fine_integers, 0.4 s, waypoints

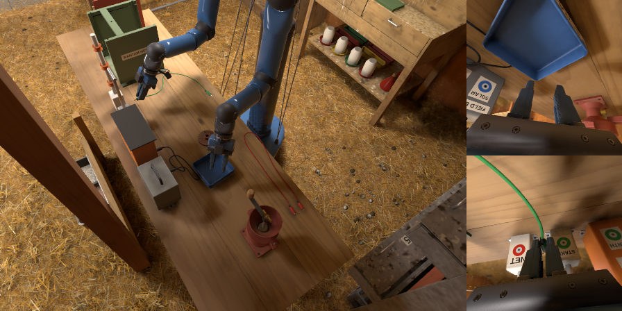R 569 -61 93, 50 1 -87, -1 100 0, 12. L 458 439 94, 36 34 -87, -69 72 0, 36. Base. Camera 762 961 1102, -32 -45 -84, -85 53 4
56881,-6124,9295,-185,26175,38,1163,45832,43944,9445,-9829,24559,2600,3560,0,0,0

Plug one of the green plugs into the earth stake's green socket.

57342,-4611,8086,-205,26178,45,0,45834,43945,9445,-9830,24559,2600,3560,-12,-4,2
